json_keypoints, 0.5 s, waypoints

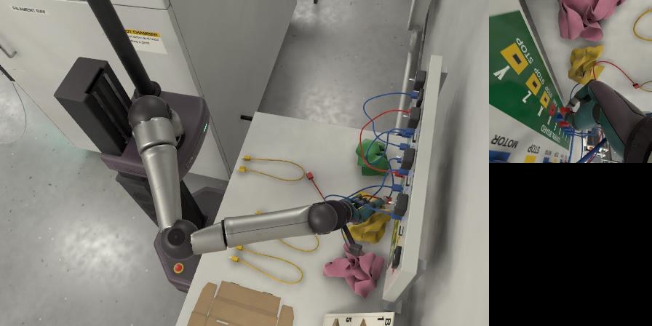R 709 -3 204, 71 71 -6, -12 4 -99, 0, tips 15 35 124, 16 56 126, 6 45 63, -10 43 56, -22 41 51. Base. Camera 635 -531 1276, -27 45 -85, 94 30 -14
{"arm": {"points": [623.7, -87.2, 210.9, 709.7, -3.1, 214.1, 707.3, -2.2, 194.1], "thumb": [14.8, 35.3, 124.0], "index": [16.0, 56.0, 126.0], "middle": [6.1, 45.0, 62.7], "ring": [-10.3, 43.0, 56.0], "little": [-22.1, 41.5, 50.7]}, "base": [0.0, 0.0, 0.000]}

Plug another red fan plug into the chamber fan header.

{"arm": {"points": [636.9, -83.2, 212.0, 725.1, -1.1, 214.1, 723.3, -1.2, 194.0], "thumb": [17.1, 57.3, 115.1], "index": [20.2, 32.8, 115.9], "middle": [6.0, 45.0, 62.6], "ring": [-10.5, 43.3, 56.0], "little": [-21.7, 41.5, 51.0]}, "base": [0.1, 0.1, 0.000]}
